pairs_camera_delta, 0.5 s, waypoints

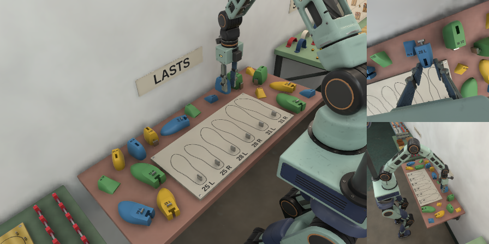R 194 -161 1164, 9 75 65, 77 -47 43, 37. Base. Camera 724, -10 -76 -64

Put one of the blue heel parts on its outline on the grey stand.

position x=-22 y=+113 z=-158 rotation rx=-0.7 ry=-1.6 rz=-2.0 grip=-9 | base forward=+0 left=+0 turn_left=+0.0
